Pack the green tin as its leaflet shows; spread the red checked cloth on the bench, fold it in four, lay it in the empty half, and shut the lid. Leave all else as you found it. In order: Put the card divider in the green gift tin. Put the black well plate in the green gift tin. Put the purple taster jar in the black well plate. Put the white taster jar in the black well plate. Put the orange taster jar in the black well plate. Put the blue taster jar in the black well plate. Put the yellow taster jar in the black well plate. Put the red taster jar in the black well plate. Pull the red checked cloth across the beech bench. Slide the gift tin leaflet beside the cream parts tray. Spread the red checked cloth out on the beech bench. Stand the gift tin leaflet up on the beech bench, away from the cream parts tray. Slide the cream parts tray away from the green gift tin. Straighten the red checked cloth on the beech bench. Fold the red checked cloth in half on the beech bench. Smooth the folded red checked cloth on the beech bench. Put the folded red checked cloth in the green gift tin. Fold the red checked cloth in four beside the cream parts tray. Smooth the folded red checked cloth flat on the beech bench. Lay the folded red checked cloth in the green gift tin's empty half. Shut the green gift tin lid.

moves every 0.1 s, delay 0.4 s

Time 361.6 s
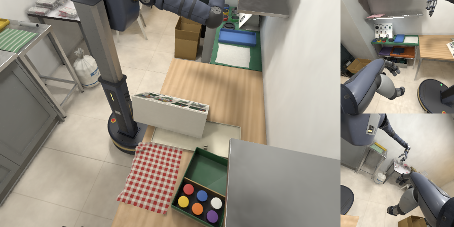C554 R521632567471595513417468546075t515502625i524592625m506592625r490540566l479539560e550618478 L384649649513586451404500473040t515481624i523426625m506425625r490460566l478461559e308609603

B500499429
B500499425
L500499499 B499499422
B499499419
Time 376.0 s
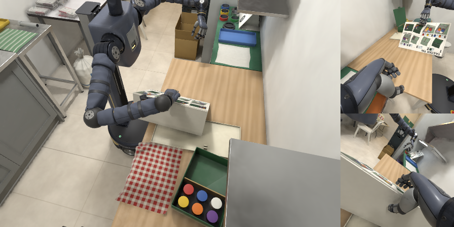C554 R498702419506598521529478593068t515506625i521589626m504589626r487590622l472592608e415677376 L543699571455586477455500589030t515476624i521431626m504431625r488430622l472428609e484658637

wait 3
R494500501501500500500
R485500502503500499500
R477499504504500498500
R474499505505500498500
R476501506505500499500
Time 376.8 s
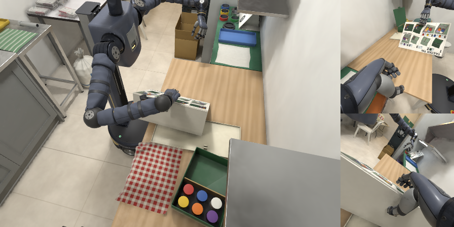C554 R498702419506598521529478593074t515502624i521591626m504591625r487591622l472593608e415677376 L543699571455586477455500589030t515476624i521431626m504431625r488430622l472428609e484658637

R480505506504500500500
R487509505502500500500e486513508
R495512504501500500500e493506504
R500512504
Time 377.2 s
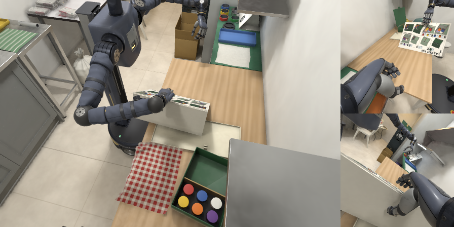C554 R489702420509596526529472592074t515502624i521591626m504591625r487591622l472593608e405672376 L543699571455586477455500589030t515476624i521431626m504431625r488430622l472428609e484658637

R501511504
R501507503
R500503501
hold
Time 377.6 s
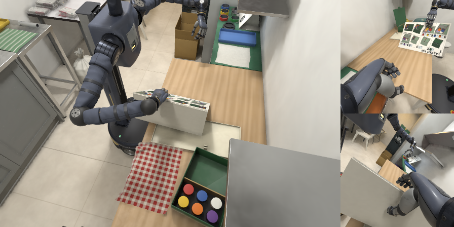C554 R484705423509595530529468590074t515502624i521591626m504591625r487591622l472593608e398678380 L543699571455586477455500589030t515476624i521431626m504431625r488430622l472428609e484658637

hold
Rt500503500m500498500r500499500l500498501
Rt500506500i500496500m500495500r500495500l500495501
Rt500506500
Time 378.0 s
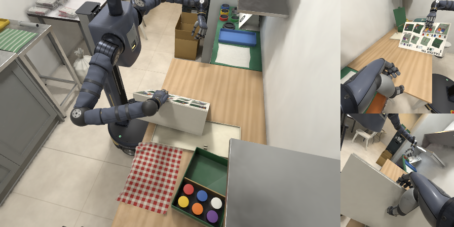C554 R484708424509595530529468590074t515502624i521591626m504591625r487591622l472593608e399679380 L543699571455586477455500589030t515476624i521431626m504431625r488430622l472428609e484658637

Rt500506500m500495500r500495500l500494500
Rt500505500i500496500m500495500r500495500l500494500
Rt500505500m500501500r500495500l500494500
Rt500504500i500496500m500501500r500495500l500494500
Rt500504500i500501500r500499500l500494500
Rt500504500r500501500l500494500
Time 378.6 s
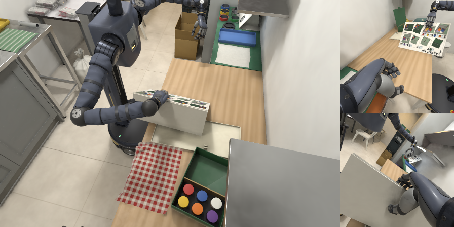C554 R484708424509595530529468590064t515508624i521588626m504587625r487586622l472587609e398679380 L543699571455586477455500589030t515476624i521431626m504431625r488430622l472428609e484658637

Rt500504500r500501500l500494500
Rt500499500l500494500
Rt500504500i500498500m500498500l501509500
Rt500506500i500497500r500499500
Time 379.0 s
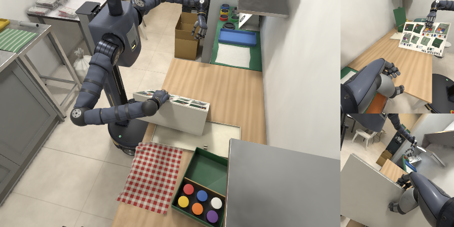C554 R484708424509595530529468590058t515513624i521585626m504587625r487583622l472578609e399679380 L543699571455586477455500589030t515476624i521431626m504431625r488430622l472428609e484658637

Rt500507500i500497500l501508500
Ri500496500m500497500l500501500
Rt500506499
Ri500496500
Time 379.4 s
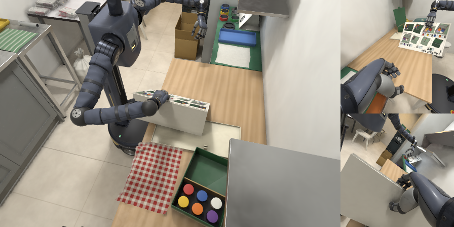C554 R484708424509595530529468590056t515515624i521586626m504586625r487584622l472579609e399679380 L543699571455586477455500589030t515476624i521431626m504431625r488430622l472428609e484658637

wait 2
R507500506500503500500 L502501500501497503500
R514500512500506500500 L504502500502494506500
R519500515500507500500 L506503500502491509500
R521500517500508500500 L508504500503489512500
R522500519500509500500 L509505500503488513500
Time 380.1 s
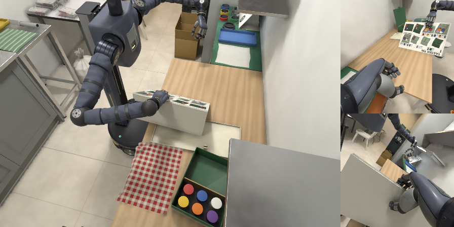C554 R484708424509595530529468590054t515516624i521585626m504586626r487584622l473583609e399679380 L543699571455586477454500589030t515476624i521431626m504431625r488430622l472428609e484658637

R523500520500510499500 L509504500504488513500
R525500521500511499500 L508504500504487513500
R525501522500511500500t502507500 L508504500503487513500
R526501522500511500500 L509505500503487513500
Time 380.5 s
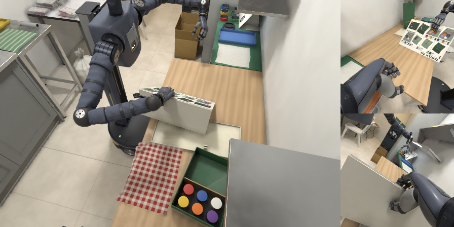C554 R492708431512595529539469587054t514516624i521585626m504586626r487584622l473583609e403677378 L545700571446580473443489582030t515476624i521431626m504431625r488430622l472428609e486659635

R527501523501512499500 L509505500504488514500
R527501525501512499500 L508505500504488514500
R526501525500513500500 L508504500504487513500
R526501526500513500500 L508505500504487513500
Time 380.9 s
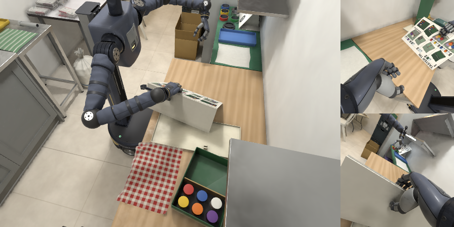C554 R503708440516595526551469580054t514516624i521584626m504586626r487584622l473583609e411680378 L548701571437570466433473569030t515476624i521431626m504431625r488430622l472428609e489661633

R525501527500513500500t503507499m500497499 L508505500503488513500
R524501527500514500500 L508505501503488513500
R523501527500514500500 L507505500504487513500
R522501528500514500500 L507505500504487513500
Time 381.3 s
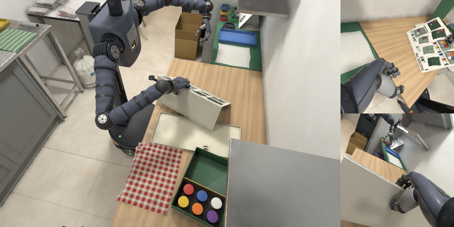C554 R514708450521595523565469570053t514516625i521584626m504586626r487585622l473583609e423689382 L552703570431558457428455553030t515476624i521431626m504431625r488430622l472428609e492662631

R520501529500514500500 L507504501504487513500
R519501529500514500500 L507504501503488514500
R517501529500514500500 L507504500503488514500
R515501529500514499500 L507505500504487513500
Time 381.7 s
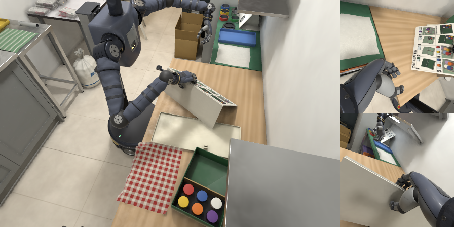C554 R525708462525595519577469556053t515516624i521584626m504585625r487585622l473583609e436699390 L555705570430547446430439537030t515476624i521431626m504431625r488430622l472428609e495663629

R513500529500514499500t503507499 L507505500504487513500
R511500528500513500500i500497499m500497500r500498500 L506504500503488513500
R509501528500513500500t499505499r500499500 L506504500503488513500
R508502528500513500500i500498500m500497500 L507504501504487513500
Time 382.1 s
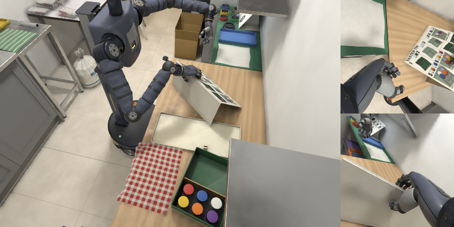C554 R532708474528595513586469540052t516517624i521584626m504585625r487585622l473583609e449709404 L558706570432536436439424522030t515476624i521431626m504431625r488430622l472428609e497664627

R506503527500513500500t500506499 L506504500504487513500
R505502526500512500500i500498500m500497500r500499500 L506504500504488513500
R504503526500511500500t502504500 L506504500503488514500
R503504525500511500500 L506504500503487514500
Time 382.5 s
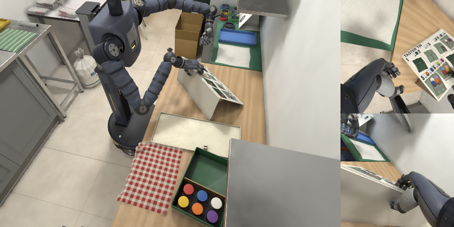C554 R537708486530595508592469522045t515521624i521580625m504582625r487584622l473583609e459714421 L561708570440527425452412507030t515476624i521431626m504431625r488430622l472428609e499665625

R502504524500511501500 L506504500504487513500e505497497
R501505523500510501500t504505500 L506504500504488513500
R501505522500510501500t505505500r500499500e510496522 L507504500503488513500
R501506520500509501500t506506500e514491514 L506504500503487513500
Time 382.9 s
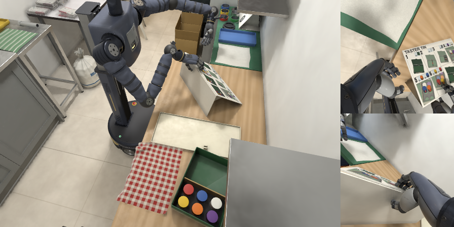C554 R539709497532595503595468506044t513522623i521579625m504583625r487584622l473583609e465717436 L564709569450519416471404495030t515476624i521431626m504431625r488430622l472428609e501665623

R501506519500508501500e516489511 L506504501504487513500
R500506517500508501500e513491512 L506504500504488514500
R500506515500507501500t507506499i500500501r500498500e509493513 L506504500503488514500
R501506510e504496509 L507504500503487513500
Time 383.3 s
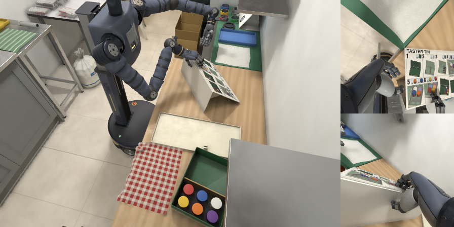C554 R540709506532595498594468491046t512521624i521579625m504584625r487586622l473583609e469716449 L567710569463516408492401487030t515476624i521431626m504431625r488430622l472428609e503665621

R501506504501502502500e501499503 L507504500504487513500
Re499501501 L506503499504488513500
L506503499503488514500
L506503500503487514500
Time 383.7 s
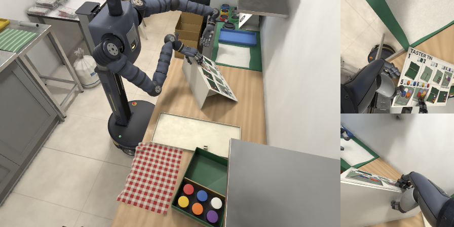C554 R539709512532594494593467482047t511520624i521580625m504585625r487588622l473584609e475712454 L570712569478514404515403482030t515476624i521431626m504431625r488430622l472428609e505665619

L506504500504487513500
L506503500504488513500
Ri499499499r500498500l499499500 L506503499503488512500
L505503499502490510500
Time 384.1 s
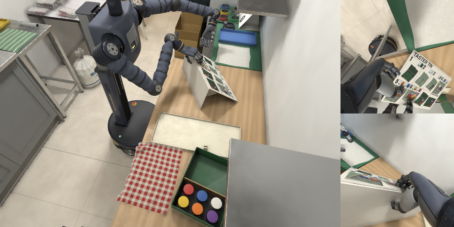C554 R540709513532595494593467481048t512520624i521580626m504585625r487588622l473584609e475711455 L573713568493517402538409482030t515476624i521431626m504431625r488430622l472428609e506665618

L504502500502493507500
L503501500501497504500
hold
hold
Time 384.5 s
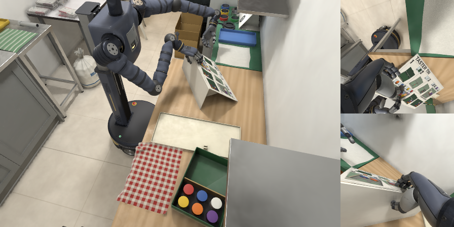C554 R540709513532595494593467481048t512520624i521580625m504585625r487588622l472584609e475711455 L576715568508522403556419486030t515476624i521431626m504431625r488430622l472428609e508665616

hold
R501504500 L492504498499496500500
R501502500e504496496 L483508495499492500500
R500502500 L474510493498489499500
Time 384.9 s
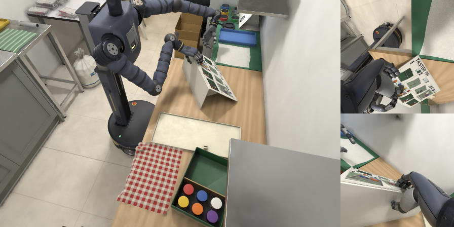C554 R540709513532595494593467481048t512520624i520580625m504585625r487588622l472584609e475711455 L577715568510523403561422488030t515476624i521431626m504431625r488430622l472428609e509666615

L470511490497487499500
L467512489497486500500
L467511488497486500500
L471510487497488500500
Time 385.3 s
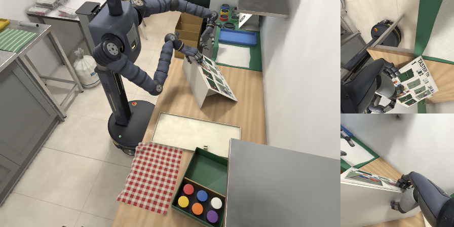C554 R540709513532595494593468482048t513520624i520580625m504585625r487588622l472584609e476710454 L572717566518523404562422493030t515476624i521431626m504431625r488430622l472428609e504666620

L477509485498490500500
L487506482499493500500
L496503481
L502501481
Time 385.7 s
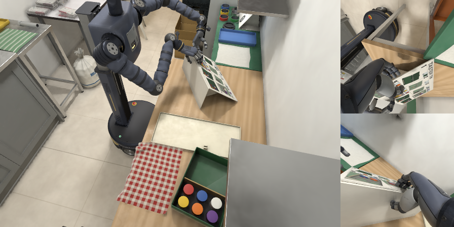C554 R540709513531595494593468482048t514520624i520580625m505585625r487588622l472584609e477710454 L560722561537518409561421509030t515476624i521431626m504431625r488430622l472428609e489664633

L505500482
L505500484e510501494
L504500486
L502500491
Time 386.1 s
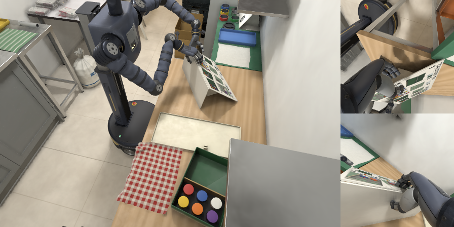C554 R540709513531595494593468482048t514520624i520580625m505585625r488588622l472584609e477710454 L555724554545517412560421515030t515476624i521431626m504431625r488430622l472428609e484663636

hold
hold
hold
Lt500495500i500506500m500505500r500506500l501505500
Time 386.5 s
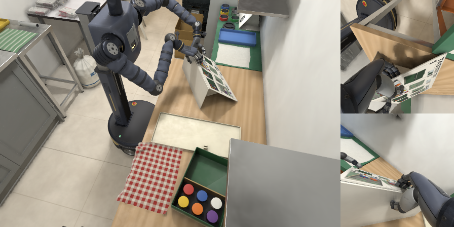C554 R540709513531595494593468482048t514520624i520580625m505585625r488588622l472584609e477710454 L557724548544517412560421515030t515476624i521431626m504431625r488430622l472428609e488664633

hold
Lt500495500i500507500m500505500r500506500l500505500
Lt500495500i500507500m500505500r500506500l500505500
Lt500496500i500507500m500505500r500506500l500505500
Lt500496500i500507500m500505500r500506500l500505500
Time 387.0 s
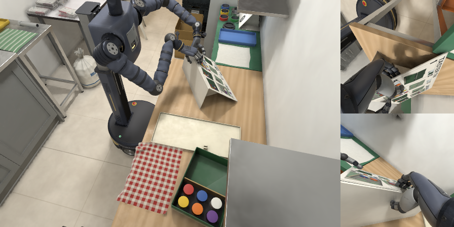C554 R540709513531595494593468482048t514520624i520580625m505585625r488588622l472584609e477710454 L557724547544517412560421515025t515474624i521434626m504433625r488433622l472431609e489664633

Lt500495500i500507500m500505500r500506500l500505500
Lt500495500i500506499m500505500r500506500l500505500
Lt500495500m500505500r500506500l500505500
Lt500495500i500503499m500505500l500505500
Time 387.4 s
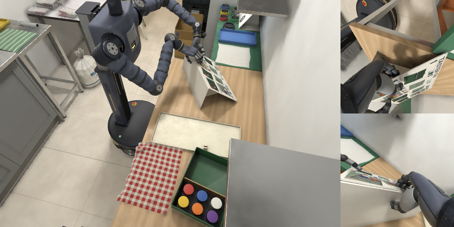C554 R540709513531595494593468482048t514520624i520580625m505585625r488588622l472584609e477710454 L557724547544517412560421515012t515468625i521442626m504440625r488441622l472437609e489664633

Lt500498500m500502500r500503499l500505500
Lt501492497i499506498m500501499l500506500
Lt501484494i499510496m500503498r501504498
Lt502479491i499513495m500504497
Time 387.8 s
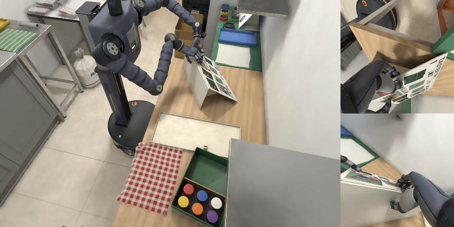C554 R540709513531595494593468482048t514520624i520580625m505585625r488588622l472584609e477710454 L557724547544517412560421515001t515463625i521447626m504446626r487447622l472443609e489664633

Ll501502499
Ri501500500m499494499r499498500l500498500 Lt502479492i498513495m501505498
hold
Lt502479491m500504498
Ri500498500 Lm500504498
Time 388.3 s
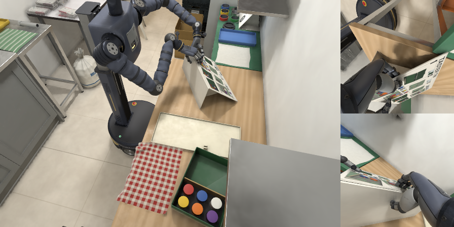C554 R540709513531595494593468482048t514520624i520580625m505585625r488588622l472584609e477710454 L557724547544517412560421515000t516461624i522449626m504448624r488448622l472449610e489664633

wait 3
R500503500e502499498 L503500500499502500500
R500503501e505496497 L506500500499504500500
R499503502e505495498 L508500500500506500500
R498503503e505495498 L509500499500508500500
R498502504e505495499 L510500498500509500500
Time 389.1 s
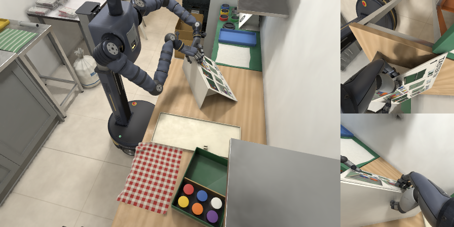C554 R540709513531595494593468482047t514520624i521579625m504585625r487587622l472583609e477710454 L557724547544517412560421515000t515461624i521449626m504448625r488448622l472449609e489664633

R498502505e505495499 L511500497500509500500
R498503505e505494499 L511499496500509501500
R498503505t501504500l500499500e505494499 L510499495500510501500
R497503504e505495499 L511500494500510500500
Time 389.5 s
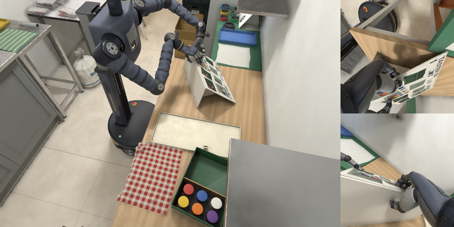C554 R539709514532595494593468481046t516521624i521580625m504585625r487587622l472582609e479708453 L560724547535516408560421509000t515461624i521449626m504448625r488448622l472449609e492666630

R497502504t499503500i500497500r501499500l500499500e505495499 L510500494500510500500
R497502504l500498500e505495499 L509500494500509500500
R498503504i500496500m500496500e505494499 L508500494500508500500
R499503503r500499500e505494498 L506500495500507500500i499514494m500503499l502502499
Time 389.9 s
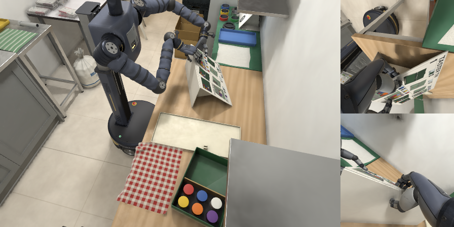C554 R539709516532595494593468481044t517523624i521580625m503584625r487586622l472581609e482705453 L563724546522517404562421500000t515461624i521449626m504448625r488448622l472449609e498668625

R499502502t499502499l500499500e504494497 L505499496500506500500
Rl500499500 L503499496
Rr500499500
Rt499501500
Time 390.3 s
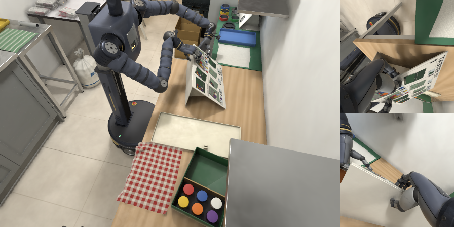C554 R538709518532595494593468480042t517524624i521580625m503582625r487586622l472580609e484702452 L566724544510517402561421492000t515461624i521449626m504448625r488448622l472449609e505670618

hold
Ri500497500m501498500
Ri500499500m500499500 Lt502480492l500501500
Rt500499500i500501500m500501500r500501500l500501500
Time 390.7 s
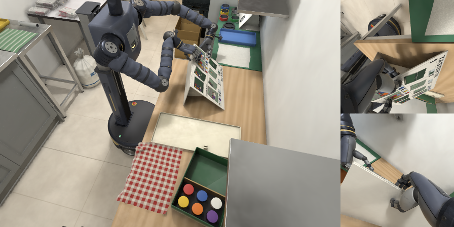C554 R538709518532595494593468480041t516525623i521581625m503582625r487584622l472579609e485701452 L567724543506517402560421490000t515461624i521449626m504448625r488448622l472449609e507671615

Rt500498500i500502500m500502500r500503500l500503500
Rt500496500i500503500m500504500r500504500l500504500
R499502499i500503500r500502500
Rr500499500l500502500
Ri500501500m500501500r500496500
R499499499r500496500
R496491497r500497500e507492496
R493481494e513482492
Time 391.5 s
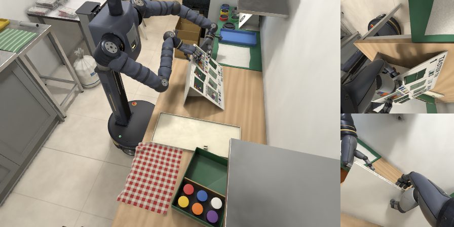C554 R537709518531595494593469481049t515522624i521585625m503586625r487588622l472582609e485701452 L567724543506517402560421490000t516461624i521449626m504448625r488448622l472449609e507671615

R491473492t500496500i500498500m500498500l500502500e517474490
R494469490502501500500t500493500i500496500m500496500e519469488 L500500500
R510469487506505500500t500492501i500497500m501496500l500501500e519465485
R529472485510509501500e515469486
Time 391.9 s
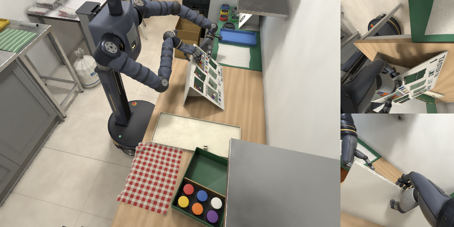C554 R537708518531595494593469481051t516521624i521586625m503587625r487584622l472583609e486700451 L567724543506517402560421490000t515461624i521449626m504448625r488448622l472449609e507671615

R541478482513511503500e507482490
R545484480514511504500t500499500m500499500e502493493
R545490477514511504500e500497493
R542495474514511505500e500497492
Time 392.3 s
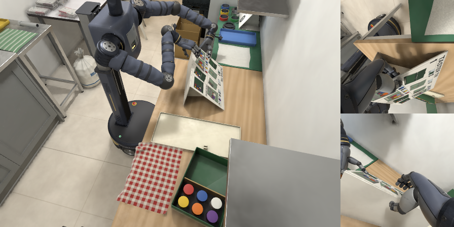C554 R536696514531595497592469477053t515515624i521583625m503584625r487583622l472585609e494687446 L567724543506517402560421490000t515461624i521449626m504448625r488449622l472449609e507671614

R537500470514510506500e500492484
R532504467514510507500e499492480
R527507463514510508500e498491476
R522510462514509509500e497495479
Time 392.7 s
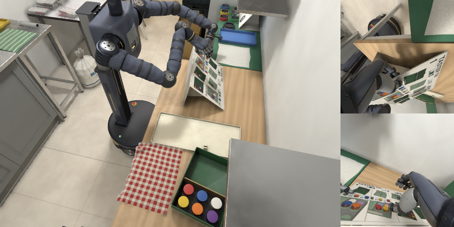C554 R554688506526596511588481457056t515512624i521583625m504582625r487583622l473585609e496682442 L567724543506517402560421490000t515461624i521449626m504448625r488449622l472449609e507671615

R516511461513509510500e494500481
R511513461512509510500
R506514461512510510500e493503482
R502515461512510511500e492499478
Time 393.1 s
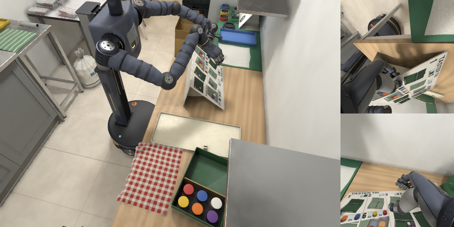C554 R568690493518594528582501442056t515512624i521583625m504582625r487583622l473585609e495678435 L567724543506517402560421490000t515461624i521449626m504448625r488449622l472449609e507671614

R499514461511510511500e492499479
R496514463511510511500e491502482
R492514465511510511500
R491513467510510511500
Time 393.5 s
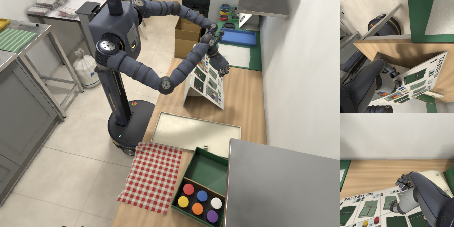C554 R573695477509590543571525434056t515512624i521583625m504582625r487583622l473585609e493679427 L567724543506517402560421490000t515461624i521449626m504448625r488449622l472449609e507671614

R490513469510511511500
R489513471510511511500
R488511473510511511500
R487511475511512511500
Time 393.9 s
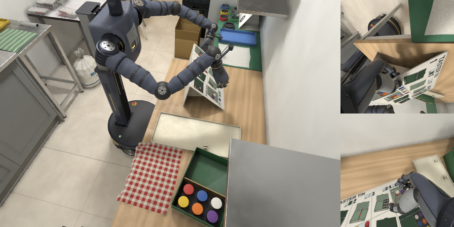C554 R572701462502582557555547431056t515512624i521583625m504582625r487583622l473585609e489680419 L567724543506517402560421490000t515461624i521449626m504448625r488449622l472449609e507671614

R487510477511512511500 Lm500502499l500502499
R487510479510512511500
R487508482510512510500
R487508484510512510500
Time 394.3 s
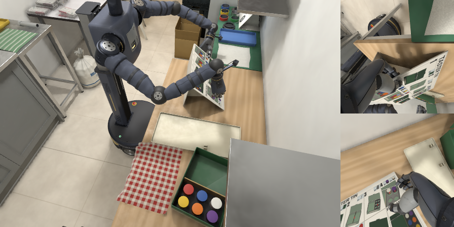C554 R567706450500573569534565432056t515512624i521583625m504582625r487583622l473585609e485683414 L567724543506517402560421490000t515461624i521449626m504448625r488449622l472449609e507671614

R488508485510512510500
R490507486510512510500e492501491
R490507489510512510500e492498488
R491506490509512510500e492497488
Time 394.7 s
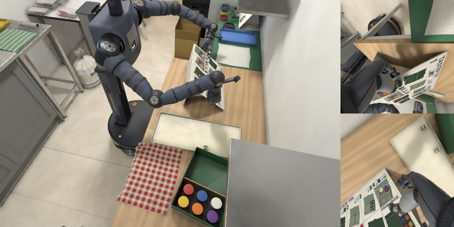C554 R562710441503561579511579439056t515512624i521583625m504582625r487583622l473585609e481686411 L567724543506517402560421490000t515461624i521449626m504448625r488449622l472449609e507671614

R492506491510512510500e493498490
R493505492510512510500e494500493
R494505494510512510500
R494505496510513510500
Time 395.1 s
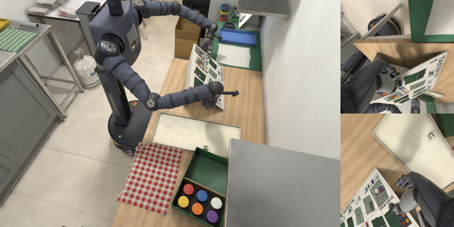C554 R557712436510549586488587452056t515512624i521583625m504582625r487583622l473585609e477687407 L567724543506517402560421490000t515461624i521449626m504448625r488449622l472449609e507671615

R495505498510513511500
R496505499509512511500
R498505500510511510500
R499506502510512510500
